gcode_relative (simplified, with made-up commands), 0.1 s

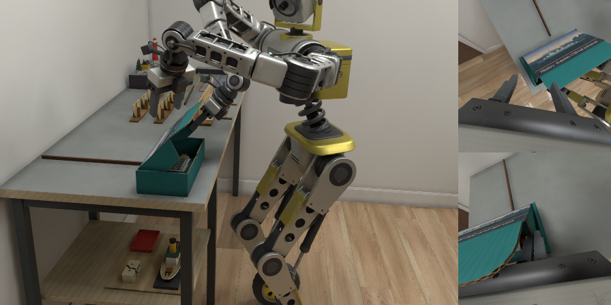R 366 -26 897, 62 -26 -74, -47 -88 -9, 2. L 501 238 1042, 9 -39 -92, -89 -44 9, 67. Base. Camera 711 1482 1405, -28 -89 -36, -96 29 3

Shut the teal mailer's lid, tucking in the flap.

T1 G91 G1 X0.0 Y0.0 Z0.0 A0.0 B0.0 C0.0 S0.1
T2 G91 G1 X-12.4 Y-19.7 Z0.5 A2.9 B0.9 C-6.8 S76.7
